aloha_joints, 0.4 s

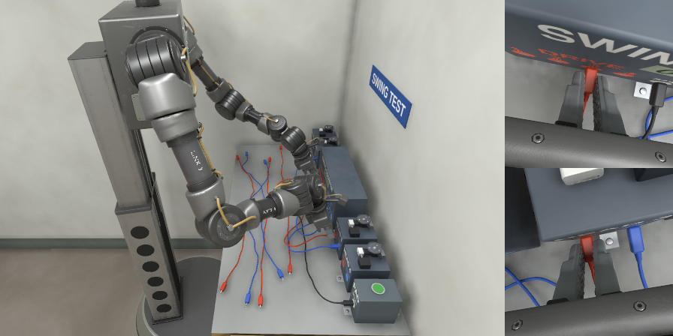R joints 10 24 -27 91 -27 -68 68, 509 -277 831, 41 -10 -91, -21 -98 1, 11. L joints 29 5 -55 69 -12 -59 55, 574 27 831, 49 -10 -86, -22 -98 -1, 11. Torso joints 916. Base. Camera 147 -963 1590, 13 82 -56, 98 -18 -3
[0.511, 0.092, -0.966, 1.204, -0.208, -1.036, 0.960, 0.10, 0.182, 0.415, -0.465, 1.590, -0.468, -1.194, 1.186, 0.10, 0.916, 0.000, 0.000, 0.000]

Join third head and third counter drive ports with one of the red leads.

[0.539, 0.067, -0.960, 1.129, -0.204, -0.984, 0.950, 0.00, 0.220, 0.420, -0.487, 1.540, -0.439, -1.157, 1.170, 0.00, 0.916, 0.000, 0.000, 0.000]
